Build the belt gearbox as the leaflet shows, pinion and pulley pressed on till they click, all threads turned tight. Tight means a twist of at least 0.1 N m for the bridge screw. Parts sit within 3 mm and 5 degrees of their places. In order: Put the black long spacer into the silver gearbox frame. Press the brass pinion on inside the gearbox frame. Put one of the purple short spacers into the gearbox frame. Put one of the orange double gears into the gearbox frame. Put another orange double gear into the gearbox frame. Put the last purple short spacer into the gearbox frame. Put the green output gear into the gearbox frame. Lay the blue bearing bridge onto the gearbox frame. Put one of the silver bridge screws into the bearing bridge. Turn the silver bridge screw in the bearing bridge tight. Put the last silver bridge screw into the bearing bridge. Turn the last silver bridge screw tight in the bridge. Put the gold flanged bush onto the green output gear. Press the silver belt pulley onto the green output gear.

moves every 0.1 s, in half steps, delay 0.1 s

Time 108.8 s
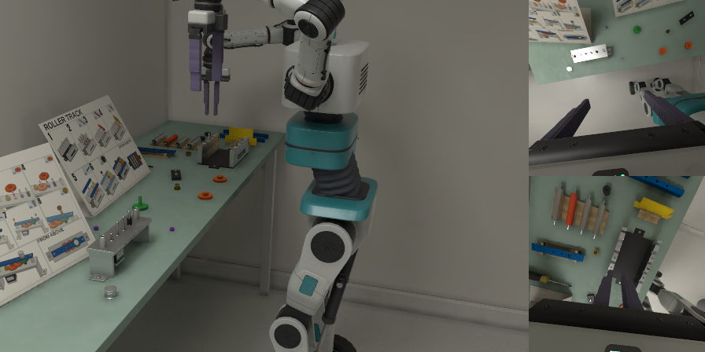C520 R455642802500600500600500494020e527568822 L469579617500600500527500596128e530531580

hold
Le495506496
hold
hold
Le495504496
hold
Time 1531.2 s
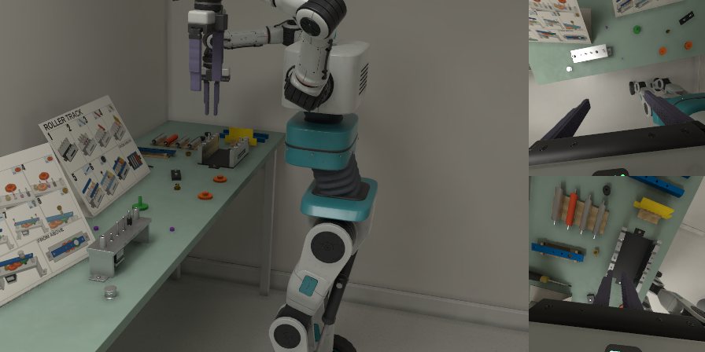C520 R455642802500600500600500494020e528568822 L469579618500600500527500596128e531530581

hold
hold
hold
hold
Le495506496
hold
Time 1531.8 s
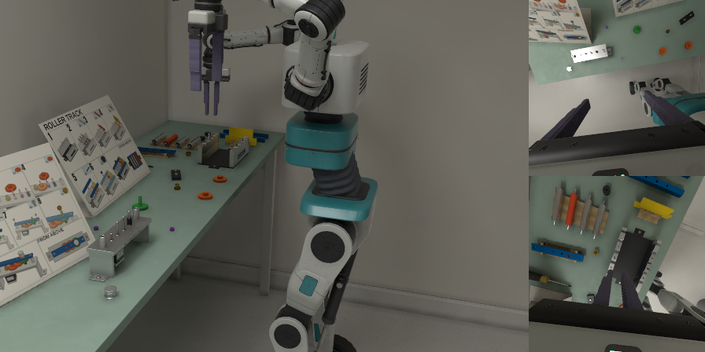C520 R455642802500600500600500494020e527568822 L469579618500600500527500596128e530531580

Le494508493
hold
hold
hold
hold
Le495504496
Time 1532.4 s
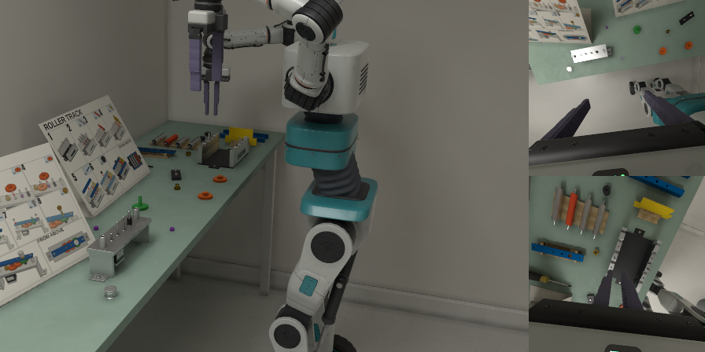C520 R455642802500600500600500494020e528568822 L468579618500600500527500596128e529533579

hold
hold
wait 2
Le495506496
hold
hold
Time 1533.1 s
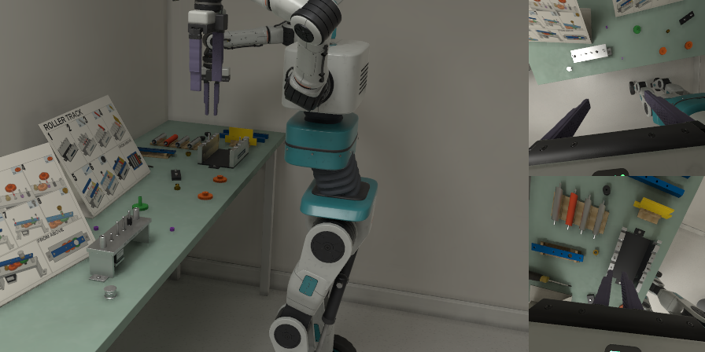C520 R455643802500600500600500494020e527568822 L469579618500600500527500596128e528534578

hold
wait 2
Le516480515
Le526468527
Le522476521
hold
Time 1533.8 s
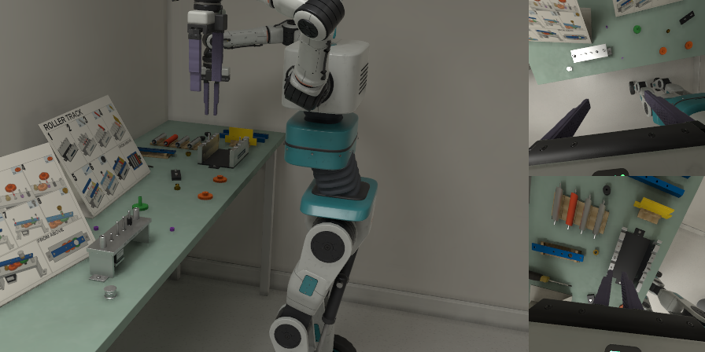C520 R455642802500600500600500494020e527568822 L468579617500600500527500596128e531530580

hold
hold
hold
Le495506496
hold
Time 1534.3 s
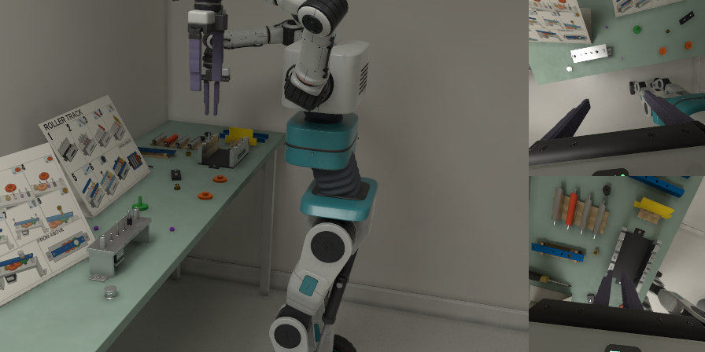C520 R455642802500600500600500494020e527568822 L469579618500600500527500596128e532529581

hold
hold
hold
Le494506493
hold
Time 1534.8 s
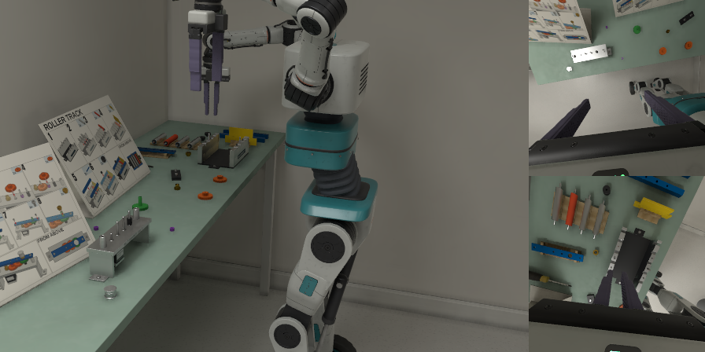C520 R455642802500600500600500494020e528568822 L468579618500600500527500596128e531530581

Le492508493
hold
hold
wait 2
Le495506496
hold
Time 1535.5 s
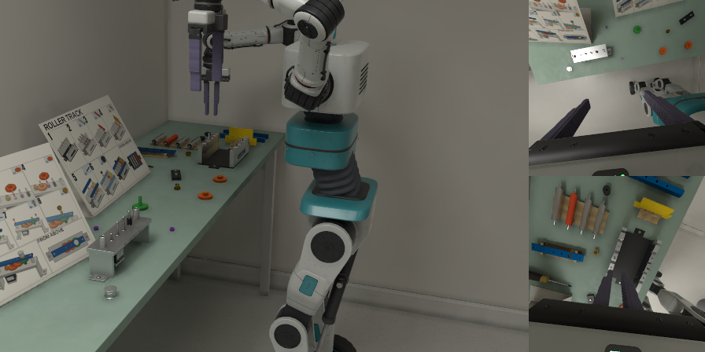C520 R455642802500600500600500494020e527568822 L469579618500600500527500596128e530532579

hold
hold
hold
Le493506495
hold
hold
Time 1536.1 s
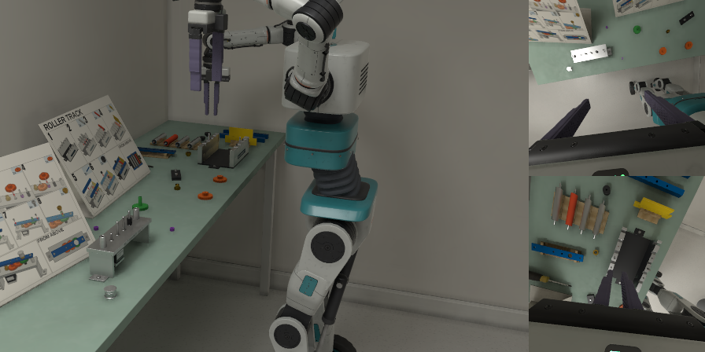C520 R455642802500600500600500494020e528568822 L469578618500600500527500596128e529533578

hold
hold
Le495506496
hold
hold
hold
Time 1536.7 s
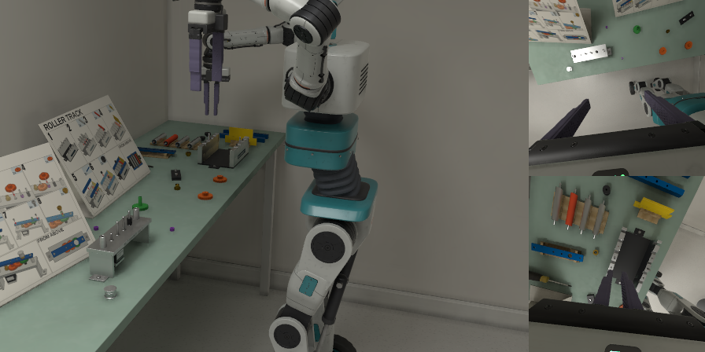C520 R455642802500600500600500494020e528568822 L469579618500600500527500596128e528534578

hold
hold
Le514482514
Le525470525
Le522476521
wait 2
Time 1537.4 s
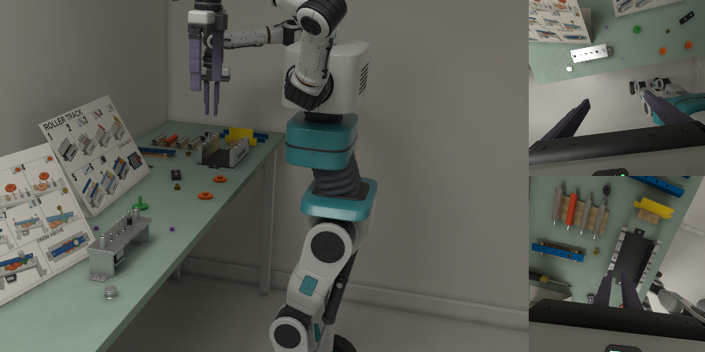C520 R455642802500600500600500494020e527568822 L469579618500600500527500596128e532529581

hold
hold
Le495504496
hold
hold
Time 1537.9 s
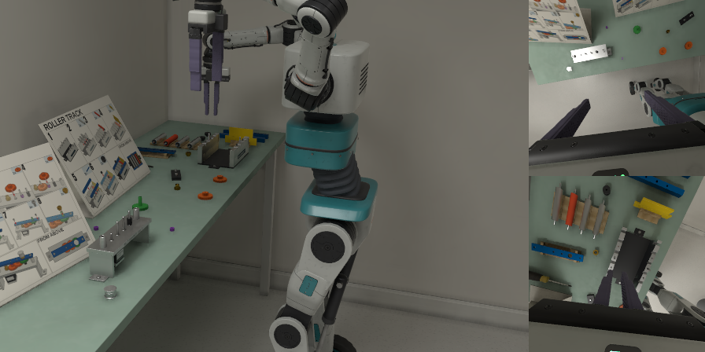C520 R455642802500600500600500494020e527568822 L468578618500600500527500596128e532530581

hold
Le495506496
hold
Le492508493
hold
hold
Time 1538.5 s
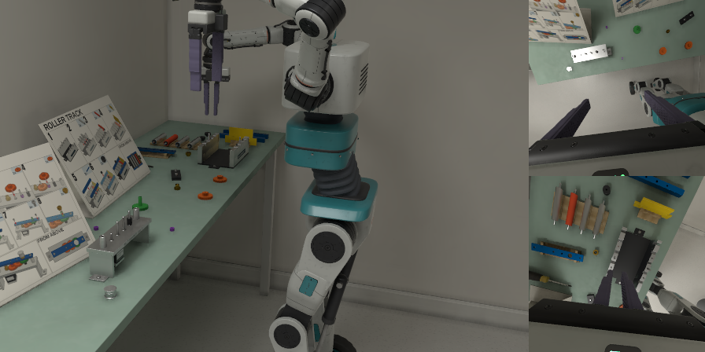C520 R455642802500600500600500494020e528568822 L469578618500600500527500596128e530531580

hold
hold
Le495504496
hold
hold
Le495506496
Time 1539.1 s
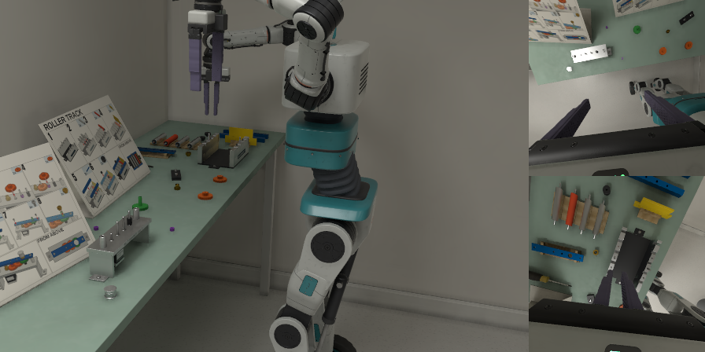C520 R455642802500600500600500494020e527568822 L468579617500600500527500596128e530532579

hold
hold
hold
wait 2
Le493506495
hold
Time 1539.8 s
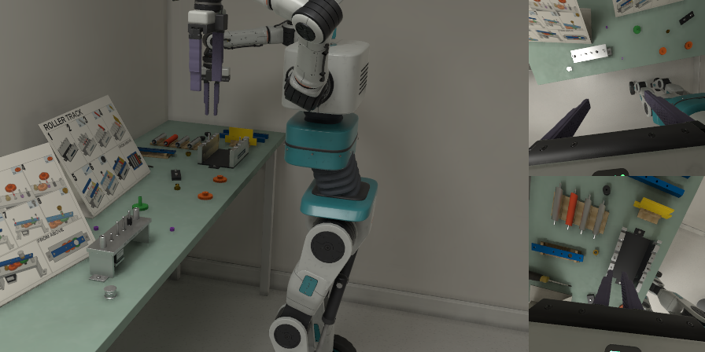C520 R455642802500600500600500494020e528568822 L468579618500600500527500596128e529533578

hold
hold
hold
Le495506496
hold
hold
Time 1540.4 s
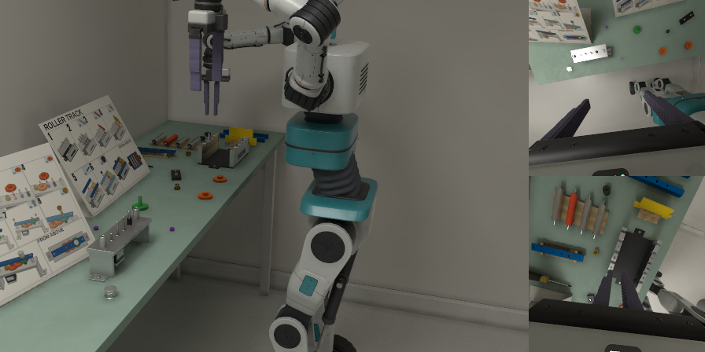C520 R455643802500600500600500494020e527568822 L469579618500600500527500596128e528534577

hold
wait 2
Le516482515
Le527468525
Le524474522
hold
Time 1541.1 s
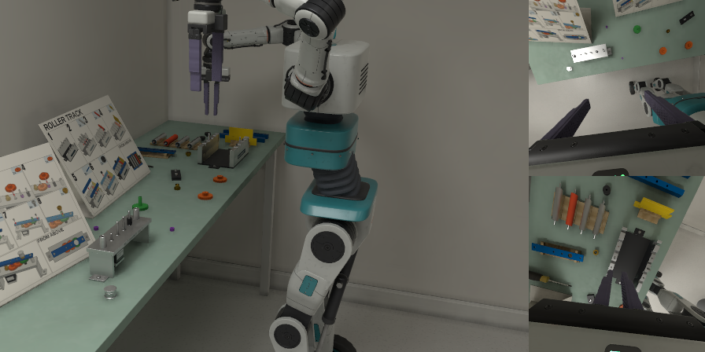C520 R455642802500600500600500494020e527568822 L468579618500600500527500596128e531531580

hold
hold
hold
hold
Le494508493
hold
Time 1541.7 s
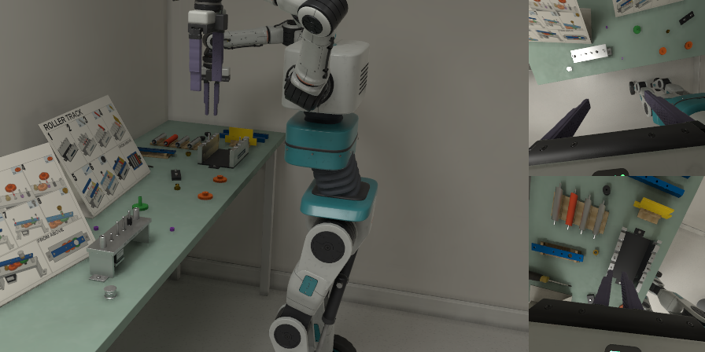C520 R455642802500600500600500494020e527568822 L469578618500600500527500596128e532529581

hold
hold
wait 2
Le492508493
hold
hold
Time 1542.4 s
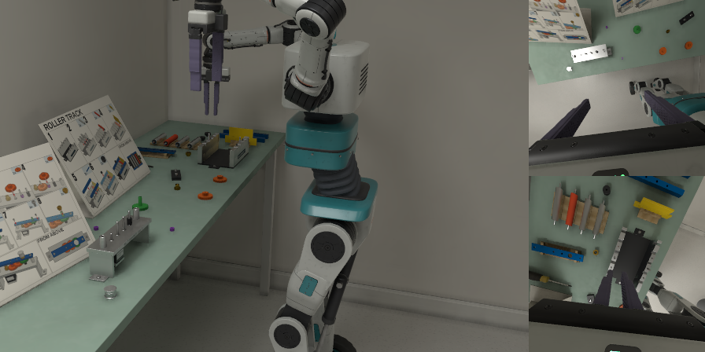C520 R455642802500600500600500494020e528568822 L469578618500600500527500596128e531531580

hold
hold
hold
Le492508493
hold
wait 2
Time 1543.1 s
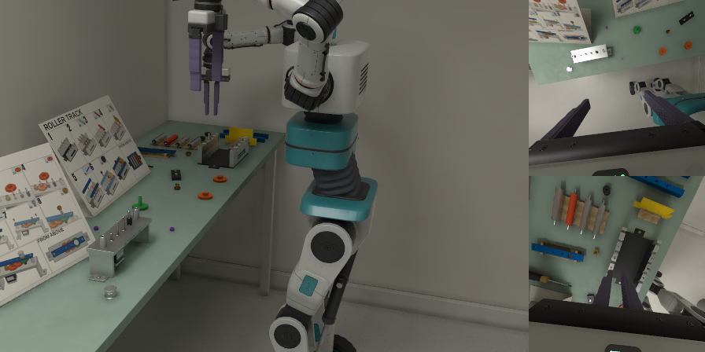C520 R455642802500600500600500494020e528568822 L468579618500600500527500596128e529532579

hold
hold
Le494508493
hold
hold
hold
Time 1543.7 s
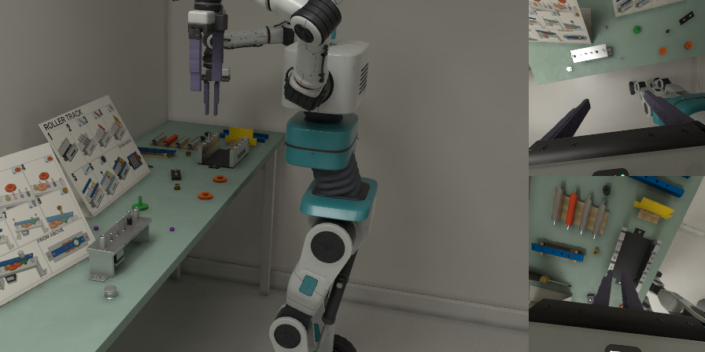C520 R455642802500600500600500494020e527568822 L469579618500600500527500596128e528533578

hold
hold
Le493506495
hold
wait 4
Le514484514
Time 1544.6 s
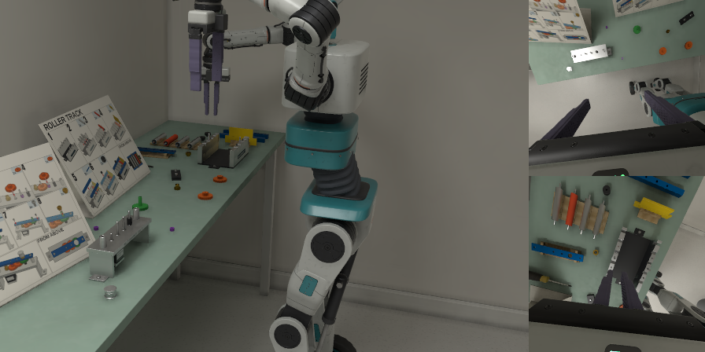C520 R455642802500600500600500494020e527568822 L469579618500600500527500596128e528534577

Le527470525
Le523472524
hold
hold
hold
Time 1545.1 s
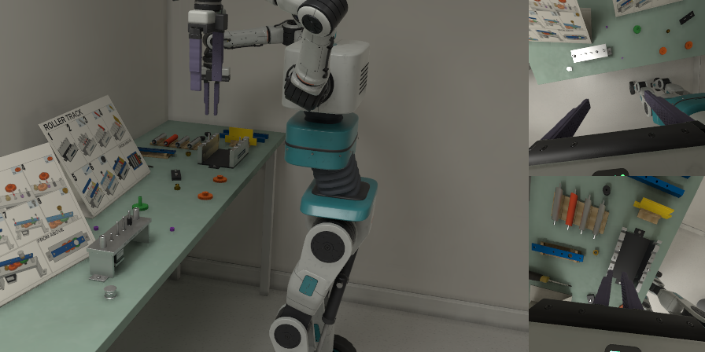C520 R455642802500600500600500494020e527568822 L469578618500600500527500596128e532529581

hold
Le495506496
hold
hold
hold
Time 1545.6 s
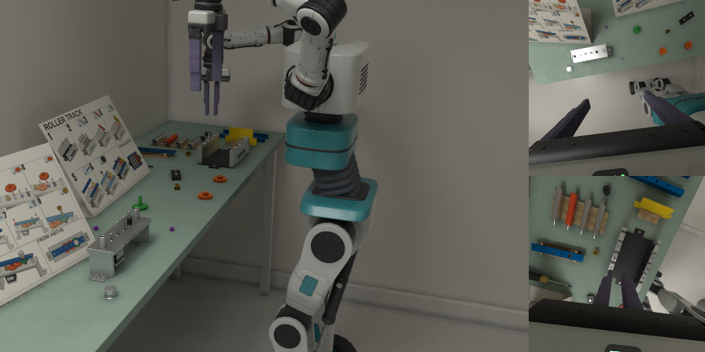C520 R455643802500600500600500494020e528568822 L468579618500600500527500596128e531530581

hold
Le496506494
hold
Le492508493
hold
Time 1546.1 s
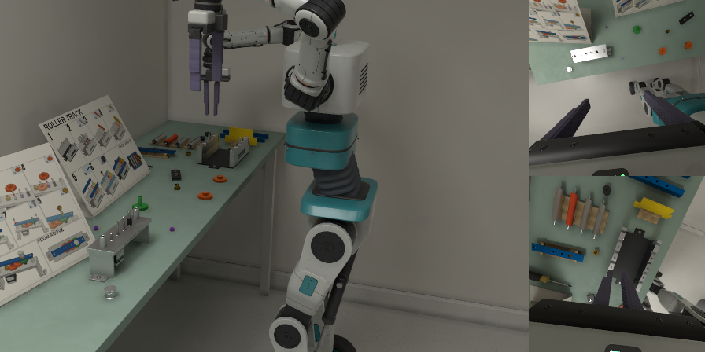C520 R455642802500600500600500494020e528568822 L469579617500600500527500596128e531531580

hold
hold
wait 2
Le494508493
hold
hold
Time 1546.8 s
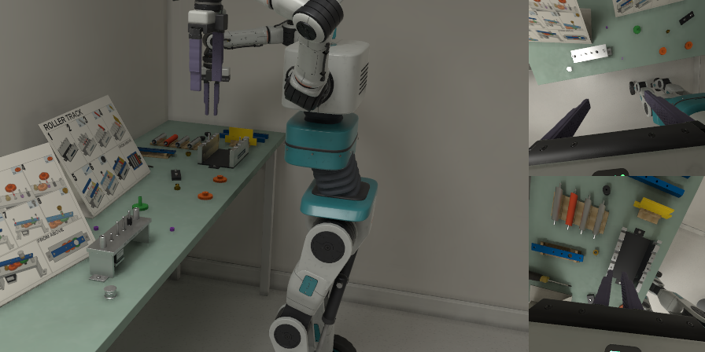C520 R455642802500600500600500494020e527568822 L468579618500600500527500596128e529532579

hold
hold
Le493506495
hold
hold
hold
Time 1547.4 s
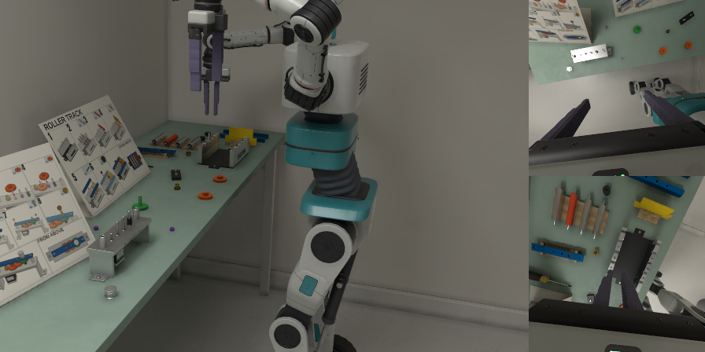C520 R455642802500600500600500494020e528568822 L469579618500600500527500596128e528533578

hold
hold
Le493506495
hold
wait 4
Le513486511
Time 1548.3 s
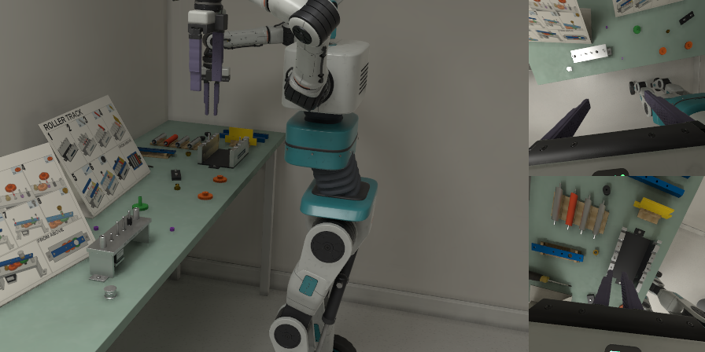C520 R455642802500600500600500494020e527568822 L468579618500600500527500596128e528534577

Le525470525
Le525472525
hold
hold
hold
